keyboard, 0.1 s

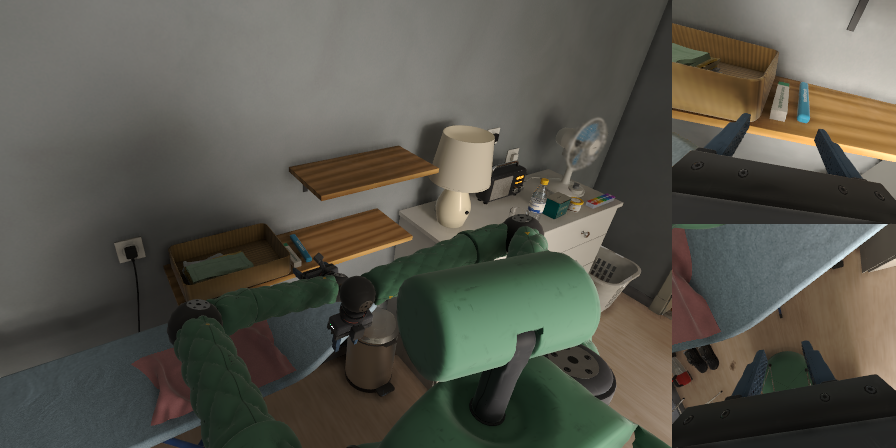R 63 906 834, -9 98 15, 86 0 50, 49. L -58 935 1201, -49 28 83, 86 0 51, 90. Base. Camera 975, 2 53 85, 100 -4 0

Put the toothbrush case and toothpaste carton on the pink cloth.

L> d3 f2 w5
